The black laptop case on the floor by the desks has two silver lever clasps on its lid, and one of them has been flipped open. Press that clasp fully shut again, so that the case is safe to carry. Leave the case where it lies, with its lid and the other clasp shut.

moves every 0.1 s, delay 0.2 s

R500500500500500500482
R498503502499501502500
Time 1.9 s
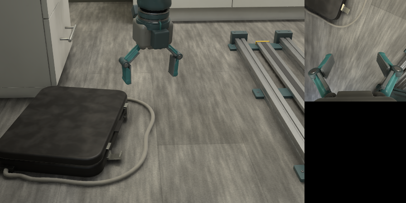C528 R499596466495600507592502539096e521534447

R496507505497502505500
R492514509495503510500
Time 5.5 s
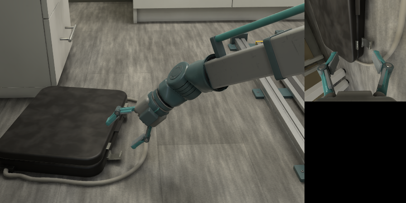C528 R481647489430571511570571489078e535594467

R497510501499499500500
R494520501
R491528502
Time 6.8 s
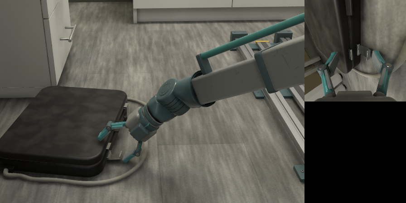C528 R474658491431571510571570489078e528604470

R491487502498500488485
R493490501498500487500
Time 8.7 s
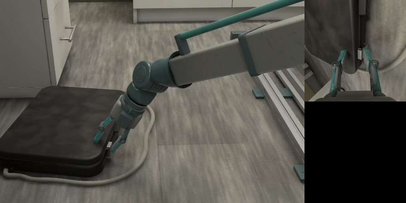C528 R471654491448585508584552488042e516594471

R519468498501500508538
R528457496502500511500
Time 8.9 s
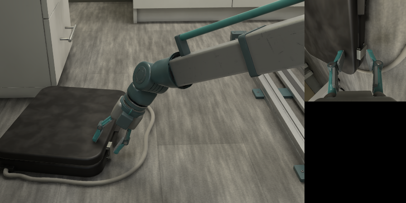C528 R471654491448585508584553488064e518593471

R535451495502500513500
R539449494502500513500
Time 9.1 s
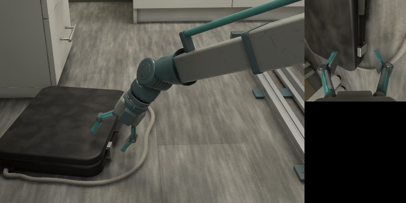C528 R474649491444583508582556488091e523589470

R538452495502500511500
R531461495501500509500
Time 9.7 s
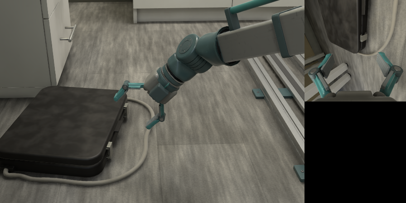C528 R489629488432573510572569489096e543577465

hold
hold
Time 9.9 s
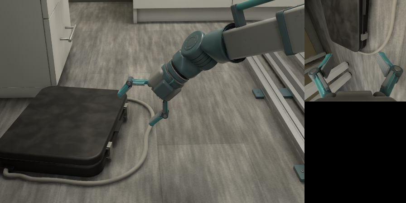C528 R490628488431572510571569490096e544576465

hold
hold
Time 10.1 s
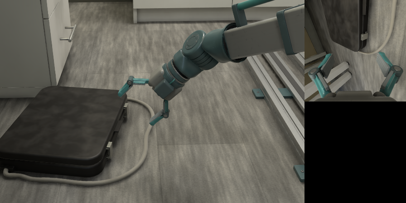C528 R490628488431572510571570490096e544576465

hold
hold
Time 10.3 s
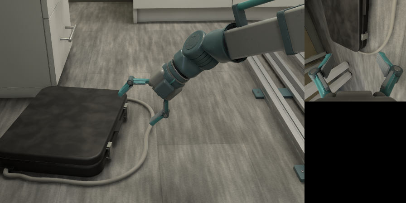C528 R490628488431572510571570490096e544576465

hold
hold
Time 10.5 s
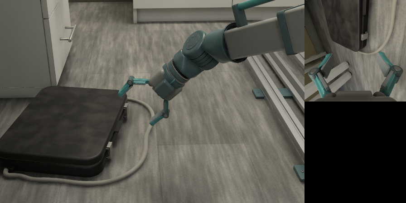C528 R490628488431572510571570490096e544576465

hold
hold
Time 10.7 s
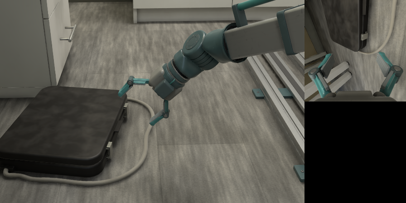C528 R490628488431572510571570490096e544576465

hold
hold
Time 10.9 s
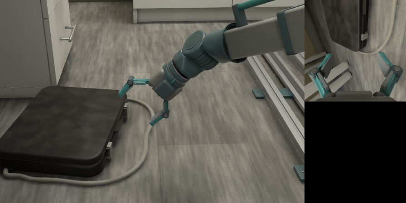C528 R490628488431572510571570490096e544576465

done
